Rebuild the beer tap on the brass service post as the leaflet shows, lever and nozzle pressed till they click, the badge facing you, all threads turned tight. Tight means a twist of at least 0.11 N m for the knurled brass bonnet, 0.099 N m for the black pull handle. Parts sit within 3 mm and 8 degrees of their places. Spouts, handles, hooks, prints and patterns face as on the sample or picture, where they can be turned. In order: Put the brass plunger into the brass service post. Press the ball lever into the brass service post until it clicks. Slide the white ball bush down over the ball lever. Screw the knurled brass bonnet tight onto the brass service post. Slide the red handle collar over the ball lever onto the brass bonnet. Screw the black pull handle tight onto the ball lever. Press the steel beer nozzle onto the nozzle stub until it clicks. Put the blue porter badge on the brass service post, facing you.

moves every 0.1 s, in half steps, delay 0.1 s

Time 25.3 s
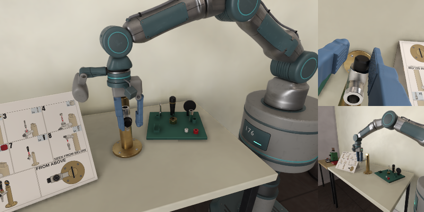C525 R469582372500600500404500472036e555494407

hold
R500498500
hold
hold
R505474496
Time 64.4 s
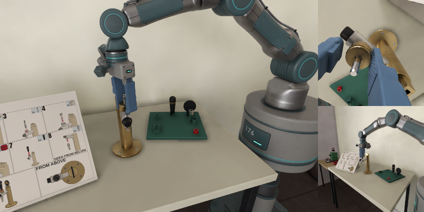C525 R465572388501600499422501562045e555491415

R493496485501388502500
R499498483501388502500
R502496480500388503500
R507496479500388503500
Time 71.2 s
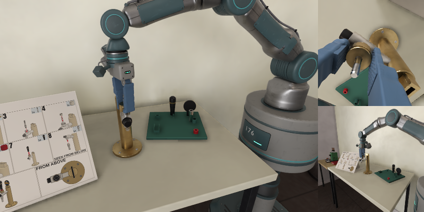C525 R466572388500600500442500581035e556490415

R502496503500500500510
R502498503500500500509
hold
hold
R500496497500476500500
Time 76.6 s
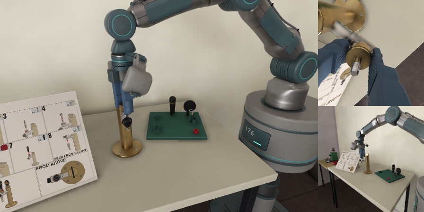C525 R471572381500600501558501418036e559487412

R500496500497538500500
R500496500497536500500
R500496500497536500500
R500496500497538500500
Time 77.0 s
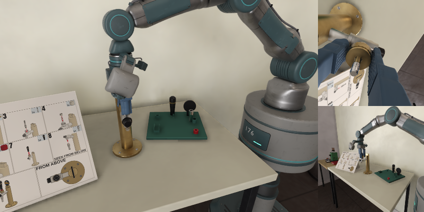C525 R470572380500600501534501406036e558488411

R500496503497538500500
R500496503497538500500
R500496503497538500500
R500496503497542500500
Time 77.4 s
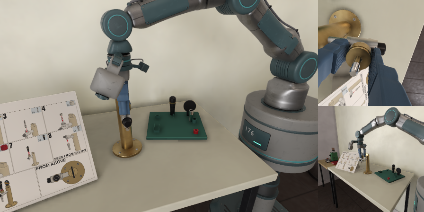C525 R469572380500600501507501400036e557489411

R495496504497566500500
R492496506497594500500
R490496510497610500500
R492498512497612500500
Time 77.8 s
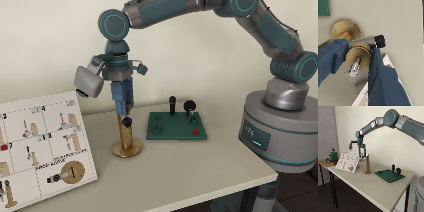C525 R466573381500600501454501411036e555492411

R494498515497612500500
R497498518497612500500
R499496518498612501500
R502498519500610500500
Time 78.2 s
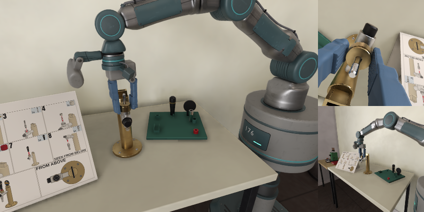C525 R464573384501600500404501474036e554493413

R507498518500610500500
R509496518500612500500
R514496517500612500500
R514498514499604498500
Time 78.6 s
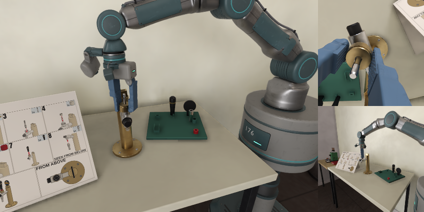C525 R465573387500600500415500552036e555491415

R512498508499566498500
hold
hold
hold
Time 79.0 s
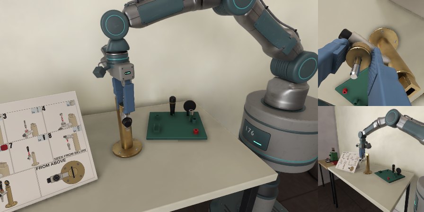C525 R466573388500600500442500581036e556490415

R504496502500500500510
R504498502500500500508
hold
hold
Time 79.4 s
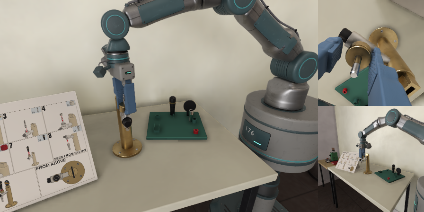C525 R466573389500600500442500581044e556489415

R498496497500474500500
R492494493500432500500
R490494487500400500500
R492496483500388500500
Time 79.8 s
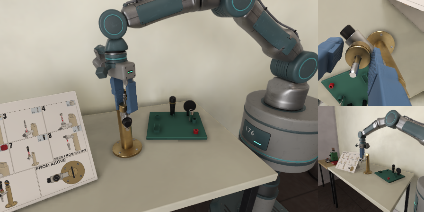C525 R464572387500600500414500550044e554492414

R498498481500388500500
R502498480500388503500
R506496482500388503500
R509496483498388501500
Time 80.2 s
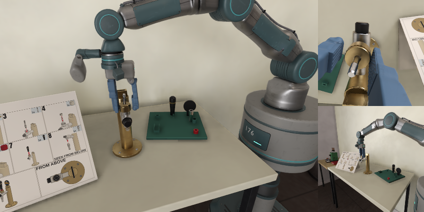C525 R464572383500600501404500471044e554494412

R513498484500388500500
R517498486500388500500
R520496489498390501500
R519496492498390501500
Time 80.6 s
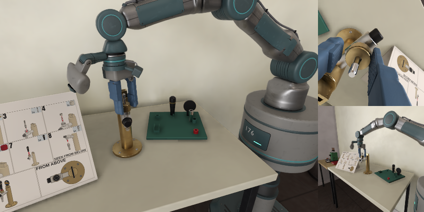C525 R466572380500600500456500410044e556492411

R522498498501388502500
R523498500501388502500
R524496504500388500500
R520498509500388500500
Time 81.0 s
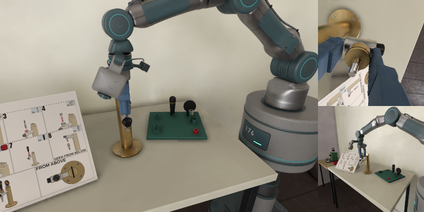C525 R471572380500600500536500407044e559487411

R517498512500390500500
R515498516500390500500
R512496518500388500500
R511496520501388502500
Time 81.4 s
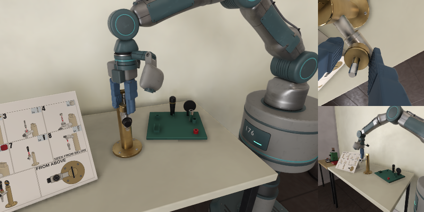C525 R473572383500600500592500462044e561484413

R505498519501388502497
R498498520501388502500
R495498517502414499484
R499498508502456499500
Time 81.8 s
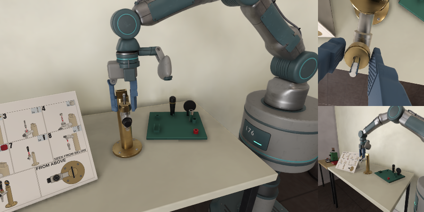C525 R473572387500600499593500536036e561483415

hold
hold
hold
R506496501500502500490
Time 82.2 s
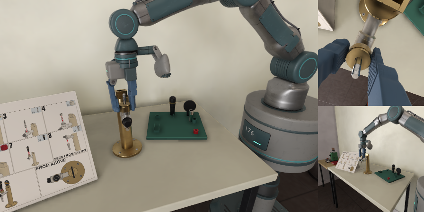C525 R473572387500600500591500541035e561484415

hold
hold
R508496494500546500500
R510496487500592500500
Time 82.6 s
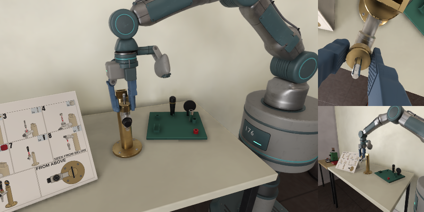C525 R473572386500600500595500530035e561483415

R506496482500612500500
R503496482499612498500
R499496483499612498500
R495496484499614498500
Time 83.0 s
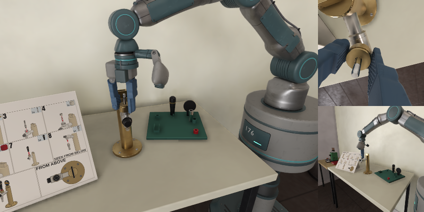C525 R473572383499600500588501452035e561485413

R492496486499612498500
R488496489499612498500
R487496493499612498500
R485496497497610500500
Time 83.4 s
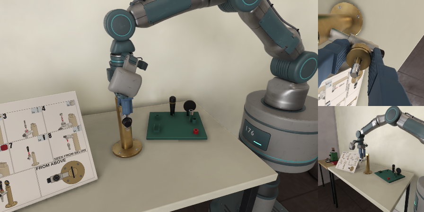C525 R470572380500600501524501403035e558488411

R486496501497610500500
R485496504497610500500
R486496508497612500500
R487496513497612500500
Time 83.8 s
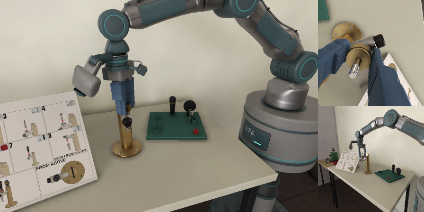C525 R466572381500600501446501416035e555492411

R490496516497612500500
R504498502500492500490
R510498497501448502490
R507498499
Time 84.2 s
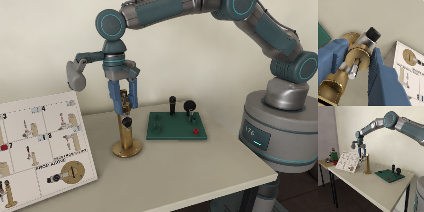C525 R466572381500600500434500425036e555492411

hold
hold
R501498504502516499500
R498498507502530499500
R499498506500524500500
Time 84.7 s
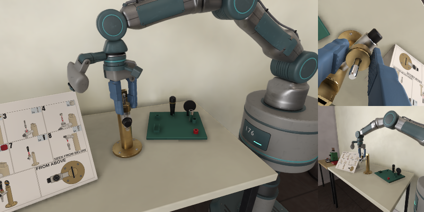C525 R466572381500600501428501430036e555493411

hold
hold
R501498504502512499500
R499498506502524499500
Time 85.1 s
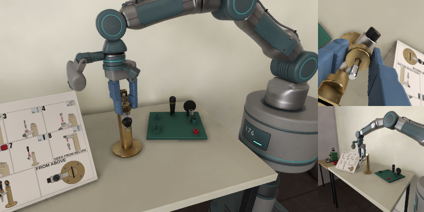C525 R465572381500600501423501436036e554493411

R501498504500518500500
hold
R502498503502502499500
hold
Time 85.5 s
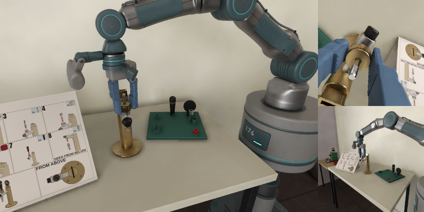C525 R465572382500600501417501444036e554493412

hold
R501498504500510500500
R499498506499520498500
hold
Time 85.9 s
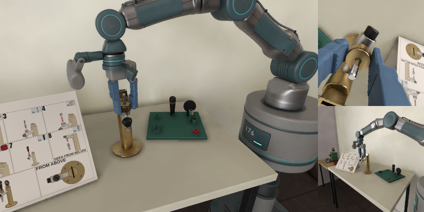C525 R465572382500600500415501448036e554494412

R501498504500508500500
R502498503
hold
R502498503500504500512
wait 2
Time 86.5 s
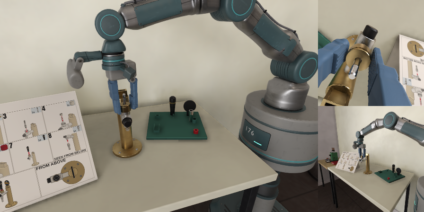C525 R465572382501600500412501452036e554494412

hold
hold
hold
hold
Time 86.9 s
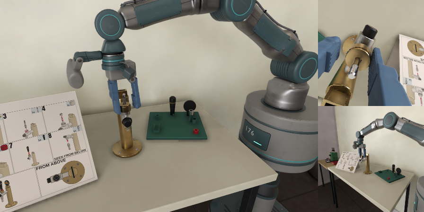C525 R465572382501600500412501453048e554494412

R501498502
R500498500
R499498498
hold
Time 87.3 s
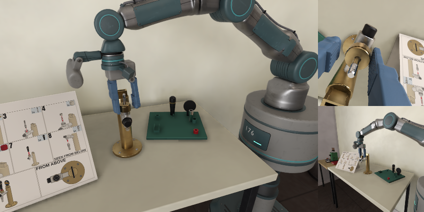C525 R464572382501600500412501453048e553495412

hold
hold
R504474502
R504448502
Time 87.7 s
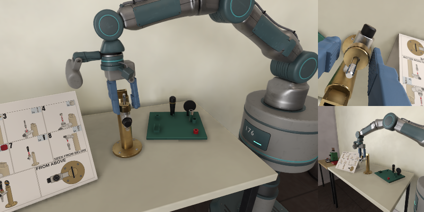C525 R464571382501600500412501453048e553495412

R509416505
R522402511500500500483
R548418528
R576456547
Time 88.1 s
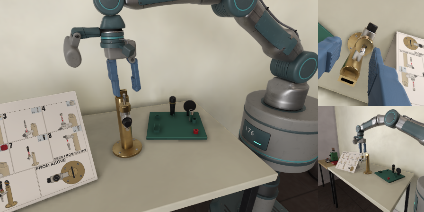C525 R468554384501600500412501453031e559486414

R592508557
R595546558502500499500
R590570556
R588572553
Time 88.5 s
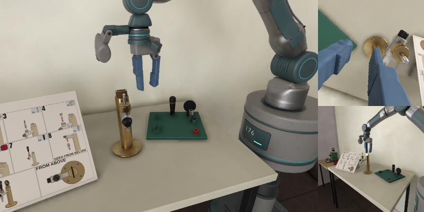C525 R487561396501600500412501453031e575469421

R588572553
R589570554
R589572554
R589572554
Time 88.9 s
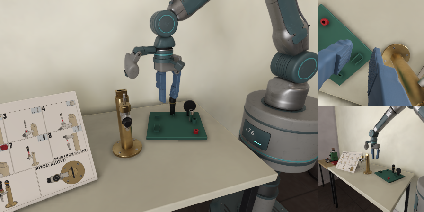C525 R505577407501600500412501453031e584462427

R589572554
R586572554
R585570552
R581570550503502500500
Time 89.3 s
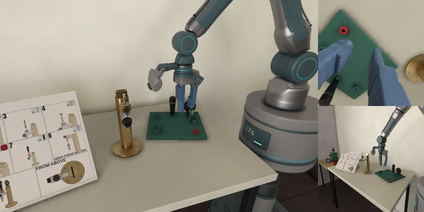C525 R524593419501600500412501453031e588460430

R565566540501506502500
R545562528500512500500
R524552514500516500500
R511538504502516499500
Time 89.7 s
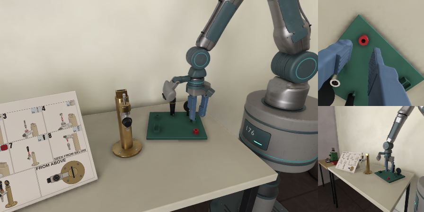C525 R534606425500600500409500459031e584462432

R504518499
R503504500500504500500
hold
hold
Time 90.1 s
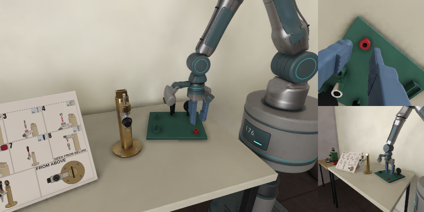C525 R534609425501600500407501464031e582463432

R502520499500498500494
R503542498
R503550498
R504542499500500503500
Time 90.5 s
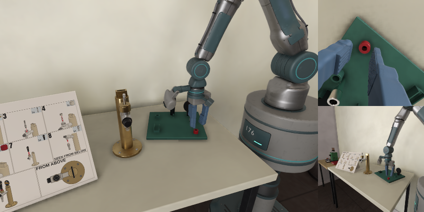C525 R534616425501600500407501463025e576467431

R506530501
R506522501
R503514500
R502510499
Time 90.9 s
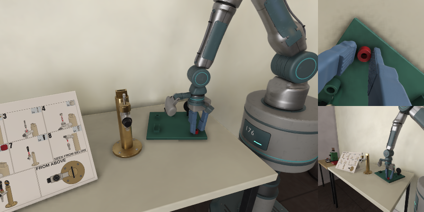C525 R535622425500600500407500463025e572470430

R500504500
hold
R503498500
hold
R503498500500500500493
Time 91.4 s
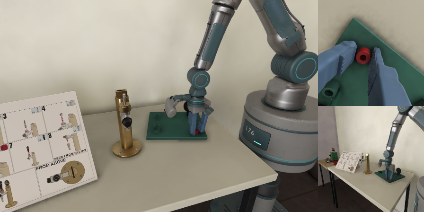C525 R534623425500600500407500463025e571471430

hold
hold
hold
hold
R502498499500500500496
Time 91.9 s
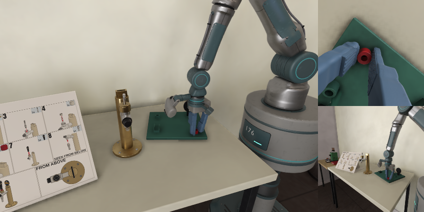C525 R534623425500600500407500463021e571471430

hold
hold
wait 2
R500474500
R493446495
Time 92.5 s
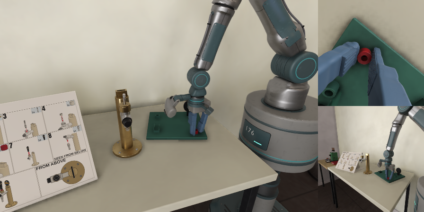C525 R534621425500600500407500463020e573470430

R478422485500498500500
R458414472500496500500
R433414461500494500500
R421416453500494500500
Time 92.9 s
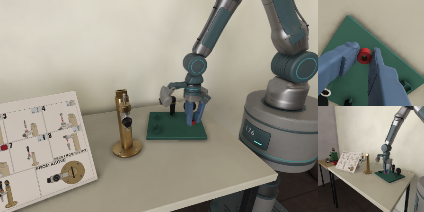C525 R526604420500600500408500461020e582464429

R416418449500494500500
R416418449498494501500
R416420452498494501500
R417420451498494501500
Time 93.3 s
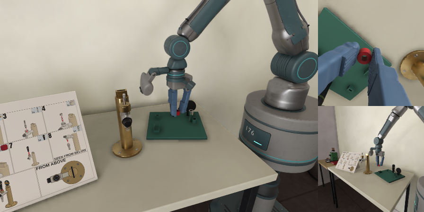C525 R507588409500600500410500457020e581465426

R417418451500494500500
R417418451500494500500
R416420452498494501500
R416420452498494501500
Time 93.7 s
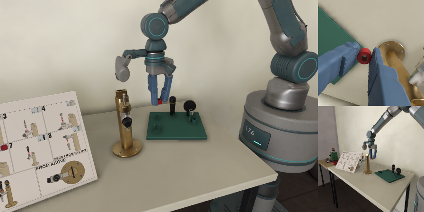C525 R489571399501600500412501453020e574470422

R416420452498494501500
R419422452500494503500
R428430458500494503500
R440442463498494501500
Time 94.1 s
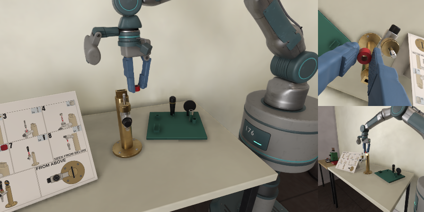C525 R472555389500600500414500449020e563481417

R456460474
R469476484500498500500
R484490492
hold
